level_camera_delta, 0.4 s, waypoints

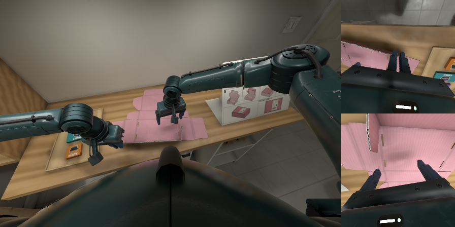R -4 474 364, -7 99 11, -94 -3 -33, 100. L -202 448 216, 13 98 13, -99 13 -3, 8. Base. Head 0 50. Camera 532, 0 77 64, 100 0 0

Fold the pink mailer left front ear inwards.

R507543497499531497510 L493557497521501497492 B500500500 E501499
